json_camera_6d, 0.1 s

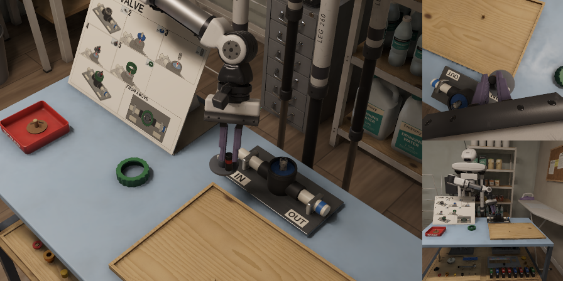R 38 30 1234, -7 96 28, -99 -10 11, 15. Base. Camera 1018, -1 -73 -69
{"arm": {"position": [0.038, 0.030, 1.234], "rotation": [-0.131, 0.273, -0.953, -0.989, -0.104, 0.106], "gripper": 0.015}, "base": [0.000, 0.000, 0.000]}

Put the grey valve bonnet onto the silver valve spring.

{"arm": {"position": [0.090, 0.015, 1.229], "rotation": [-0.050, 0.278, -0.959, -0.999, -0.032, 0.043], "gripper": 0.000}, "base": [0.000, 0.000, 0.000]}
